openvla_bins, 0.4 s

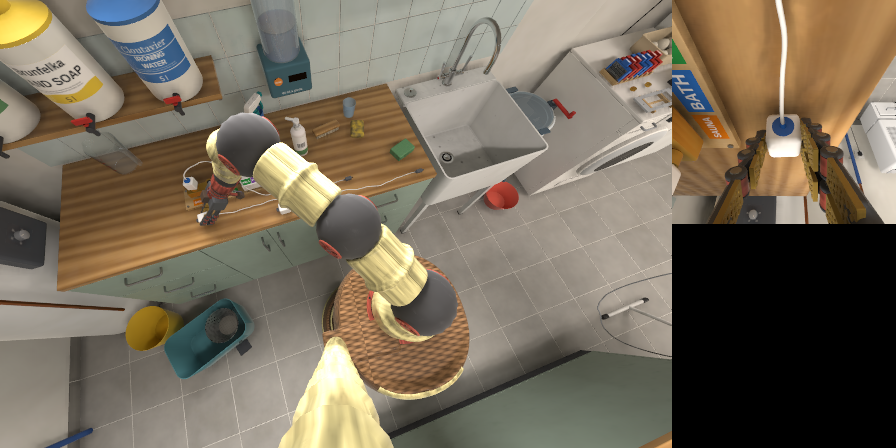R -512 -30 1006, -59 46 66, 36 88 -30, 37. Camera 977, 1 -36 -93

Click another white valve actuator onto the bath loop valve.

126 113 97 167 133 94 54
